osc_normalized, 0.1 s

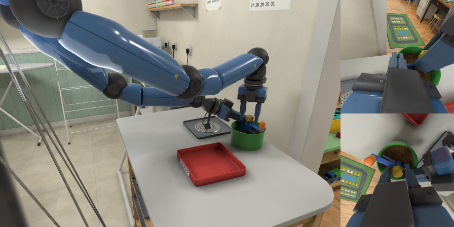R 706 -226 116, 0 0 -100, -40 91 0, 42. L 744 -177 81, 74 -52 -43, -58 -82 0, 6. Base. Camera -9 -698 476, 54 75 -39, 81 -59 -2

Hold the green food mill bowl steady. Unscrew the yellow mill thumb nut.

[0.004, 0.003, -0.001, 0.000, 0.000, 0.000, 0.96, 0.000, 0.000, 0.000, 0.000, 0.000, 0.000, 1.00, 0.000, 0.000, 0.000]
